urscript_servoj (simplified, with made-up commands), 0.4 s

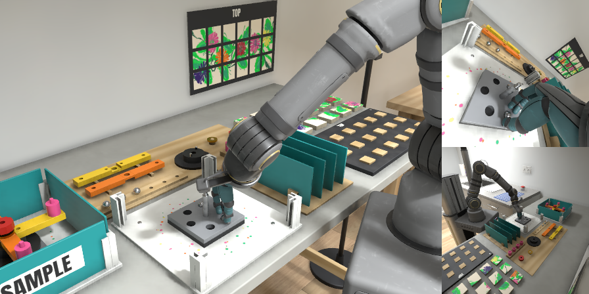R joints -51 14 -16 123 -46 49 117, 407 126 31, 0 0 -100, 66 -75 0, 17, tips 13 23 105, 20 53 105, 5 52 106. Torso joints 525. Base. Camera 133 714 478, 39 -81 -43, -90 -43 0
servoj([-0.8987, 0.2502, -0.2826, 2.1523, -0.8022, 0.8556, 2.0474])
rq_move(200)
set_thumb([0.013, 0.023, 0.105])
set_index([0.020, 0.053, 0.105])
set_middle([0.005, 0.052, 0.106])
set_torso([0.525])
set_base([0.000, 0.000, 0.0000])

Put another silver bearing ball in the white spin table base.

servoj([-0.8979, 0.2358, -0.2820, 2.1493, -0.7967, 0.8686, 2.0335])
rq_move(180)
set_thumb([0.013, 0.021, 0.104])
set_index([0.020, 0.058, 0.105])
set_middle([0.005, 0.057, 0.106])
set_base([0.000, 0.000, -0.0003])
